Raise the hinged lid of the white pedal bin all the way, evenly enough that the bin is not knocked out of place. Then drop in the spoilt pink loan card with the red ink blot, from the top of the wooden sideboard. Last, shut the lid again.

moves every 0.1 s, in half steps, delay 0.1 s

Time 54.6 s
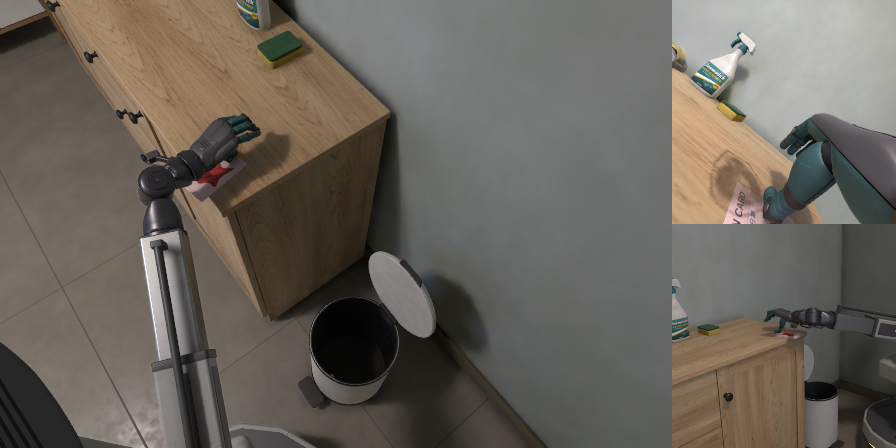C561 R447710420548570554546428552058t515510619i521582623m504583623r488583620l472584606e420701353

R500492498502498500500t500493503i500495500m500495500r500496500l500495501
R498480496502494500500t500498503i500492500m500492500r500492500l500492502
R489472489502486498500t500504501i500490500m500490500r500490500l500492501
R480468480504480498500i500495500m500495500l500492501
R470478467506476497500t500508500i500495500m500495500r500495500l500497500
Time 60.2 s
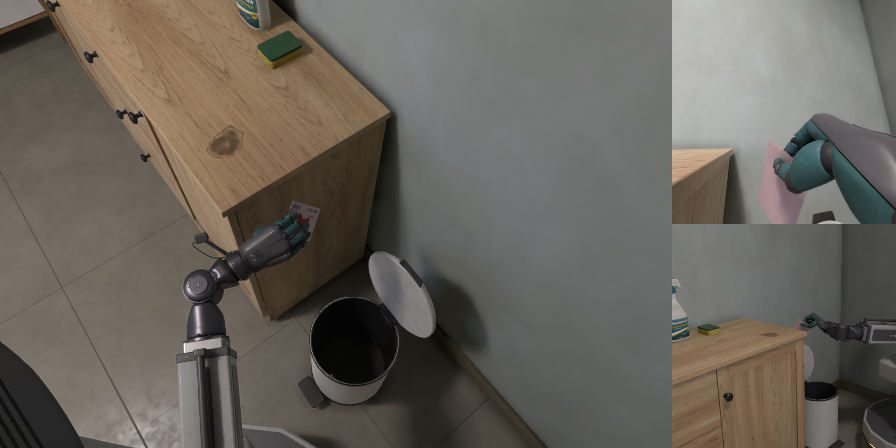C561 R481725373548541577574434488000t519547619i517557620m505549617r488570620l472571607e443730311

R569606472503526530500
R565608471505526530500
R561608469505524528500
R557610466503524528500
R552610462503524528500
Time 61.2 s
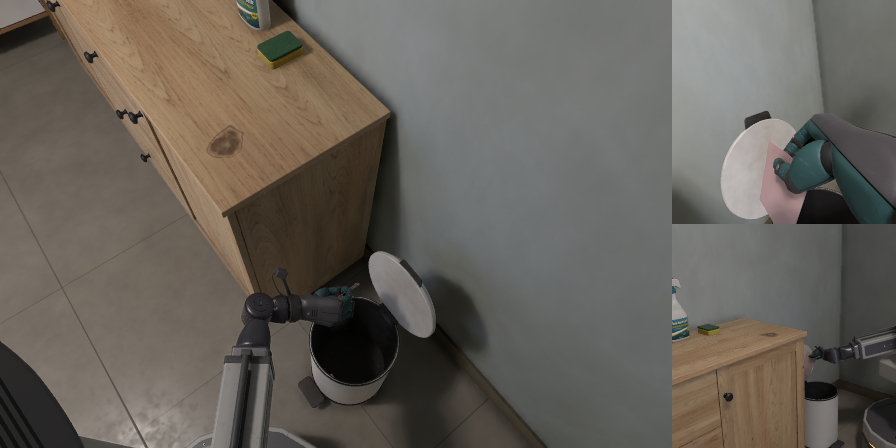C561 R509782355554557562583477449000t519547619i517557620m505549617r488570620l472571607e458758311

R527614455509522527500
R523612455511522527500
R518608458513522525500
R510598465513518523500
R505576473510514519500
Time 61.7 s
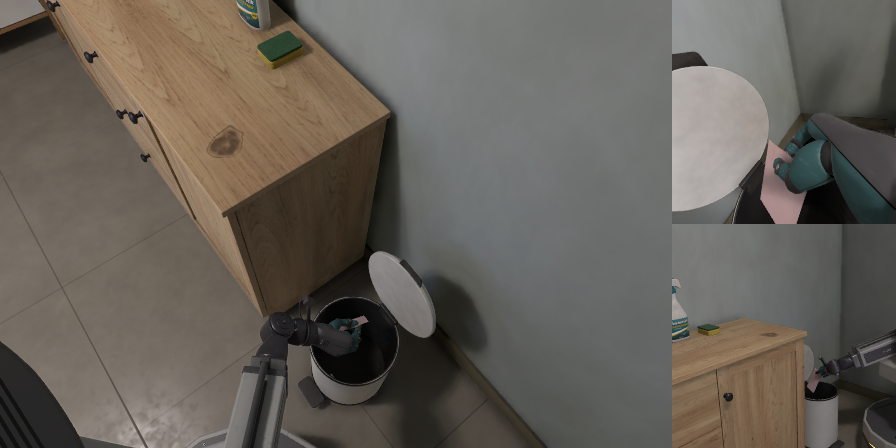C561 R516815343552563558572504431000t519547619i517557620m505549617r488570620l472571607e466778307

R502550484507510513500
R501524492
R502506496500502504500
R502500498
hold
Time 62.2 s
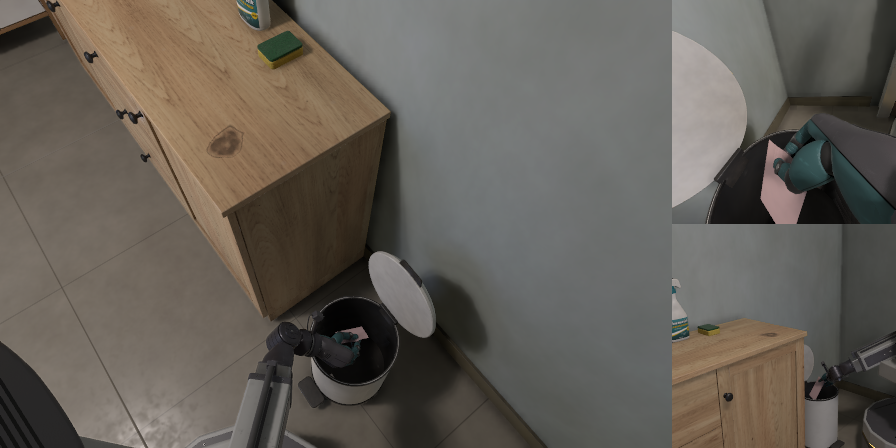C561 R516825339550564558567514427000t519547619i517557620m505549617r488570620l472571607e468781306

Rt497503498i502486495m500497499
R502496500t499500500i501496499m500499500
Rt500499500i500501500m500500499
R502494500i500503501m500501500r500501500l500501500
R500490502i499503500r500502500l500502500
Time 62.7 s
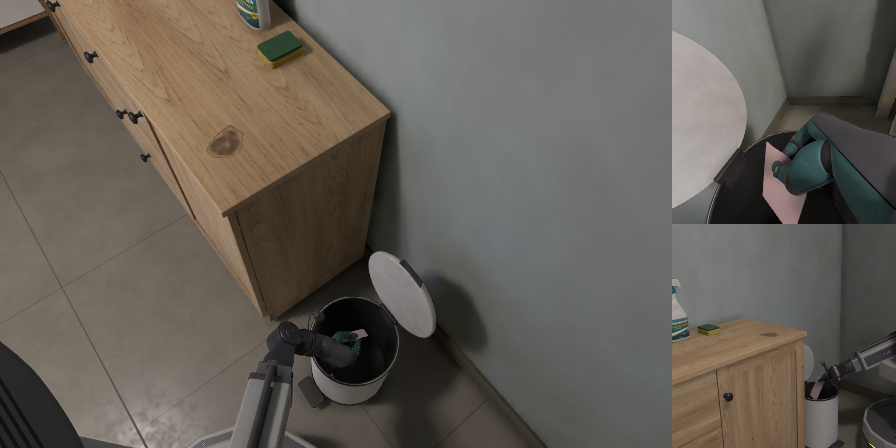C561 R516824339550564558567513427000t519544620i517558621m504550617r488570620l472571607e468781306

R500476504500508504500t500500499m500501500
R503460510501518508500t500498499i499504500m500503500r500504500l500504500
R509436523503526512500t498490501i500511502m500511502r500506500l500506500
R512416539505530513500t497481502i501516502m500512503r500508500l500507499
R515406547509530513500t497480502i503518501m500513503r500510500l500508498
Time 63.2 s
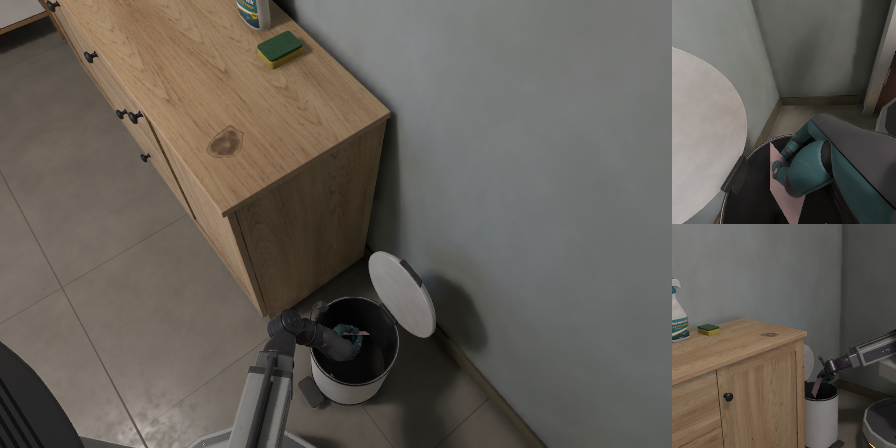C561 R517813343553567551555519419009t518539620i516567622m504558619r488576620l472577607e471767317

R520402550511528511500t498483502i502516501m500516503r500510500l500509498
R524400550511526511500t499486501i501512500m500516502r500511500l500508498
R525400548511526511500t499487500i502512499m500517501r500511500l500508497
R531400545511524511500t500488500i503512498m500515501r500511500l500508497
R537400546511524511500t500488500i502511498m500513501r500508500l500508497
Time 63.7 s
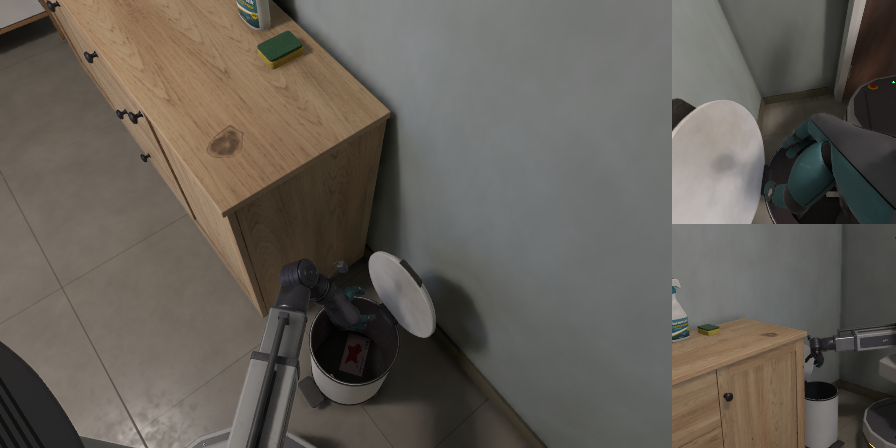C561 R522789354557569544532530410054t515515622i519588623m504579622r488590620l472589604e477747332

R545406545511526513500t500488500i501510497m500512500r500510500l500508496
R553416545510526515500t500491500i500507498m500509500r500509499l500507496
R561438542508526515500m500505500r500505499l500504498
R562464535507524513500i500501500r500500499l500501500
R559492528505520511500t500499500i500498501r500498500
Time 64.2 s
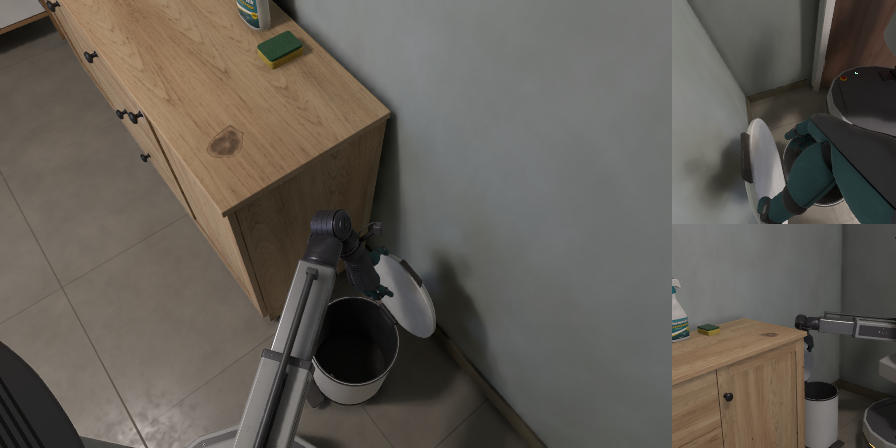C561 R536766366557574536503541409086t515499622i521602619m504597623r487605619l472600599e499722352

R553514520501516510500r500498500l500498501
R542532514501512508500i500497501r500498500
R529542507501508506500r500497500l500498501
R518544502i500498501r500497500l500498501
R508544501i500498501r500497500l500498501
